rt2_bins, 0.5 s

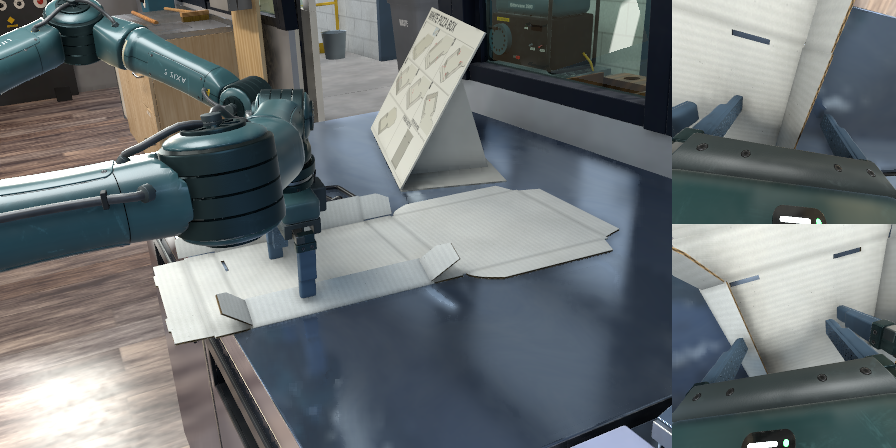R 498 18 937, 2 16 -99, 7 98 16, 110. L 508 173 917, 2 5 -100, 6 100 5, 109. Camera 241 -775 1339, 35 85 -39, 91 -40 -7

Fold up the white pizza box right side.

0 128 128 128 128 128 128 0 128 128 128 128 128 128 0
